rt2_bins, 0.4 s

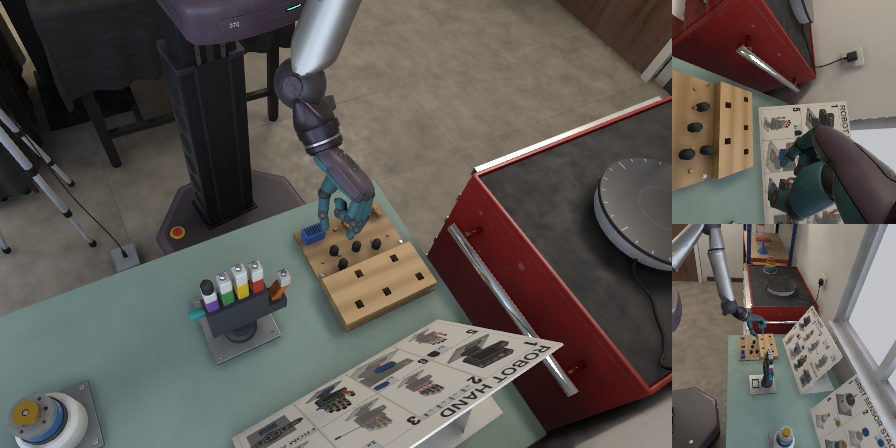R 519 -47 179, 32 -43 -85, 80 59 0, 16, tips 15 25 124, 15 69 125, 6 44 74, -10 41 65, -21 39 60. Base. Camera 816 -347 839, -39 38 -84, 57 81 11

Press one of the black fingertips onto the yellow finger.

0 127 181 77 129 130 164 212 128 128 128 128 128 128 128 128 128 128 128 128 128 128 128 128 128 128
